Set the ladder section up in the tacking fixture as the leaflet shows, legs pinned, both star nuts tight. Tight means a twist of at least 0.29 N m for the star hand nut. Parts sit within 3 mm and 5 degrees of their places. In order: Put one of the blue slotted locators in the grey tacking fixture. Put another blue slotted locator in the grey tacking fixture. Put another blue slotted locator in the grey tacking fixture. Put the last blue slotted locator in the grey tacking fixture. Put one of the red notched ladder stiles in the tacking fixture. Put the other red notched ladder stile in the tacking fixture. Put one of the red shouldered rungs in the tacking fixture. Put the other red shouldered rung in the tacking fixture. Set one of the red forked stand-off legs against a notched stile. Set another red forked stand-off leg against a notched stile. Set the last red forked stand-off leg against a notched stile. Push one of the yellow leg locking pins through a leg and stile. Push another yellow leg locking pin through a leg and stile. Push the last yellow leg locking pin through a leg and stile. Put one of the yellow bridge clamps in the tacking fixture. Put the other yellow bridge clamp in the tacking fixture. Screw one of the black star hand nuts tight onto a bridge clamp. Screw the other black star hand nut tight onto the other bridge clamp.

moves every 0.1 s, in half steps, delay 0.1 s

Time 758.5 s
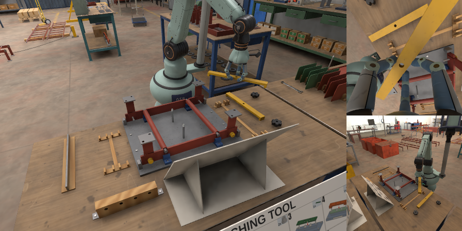C535 R574614488502600507452507412032t500474649i518514645m482514645e520511539

R401494464501466502500
R401496464501466502500
R403496464502466501500
R401494464502466501500
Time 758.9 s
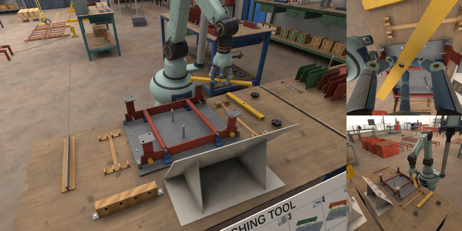C535 R553614480501600508476508403032t500474649i518514645m482514645e514509541

R401494462501466502500
R403496464501468502500
R401496464501470502500
R401500462500470500500
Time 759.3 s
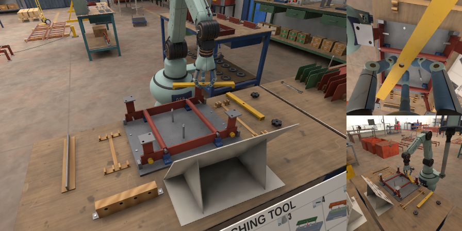C535 R531614472499600509501509400032t500474649i518514645m482514645e511509541

R403506462500472500500
R410518464501474502500
R417528468501478502500
R431542473501480502500
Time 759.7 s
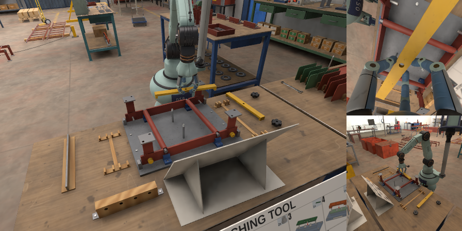C535 R508618464498600509524509403032t500474649i518514645m482514645e507511533

R444554478501482502500
R463556485501486502500
R480552493501490502500
R493538498
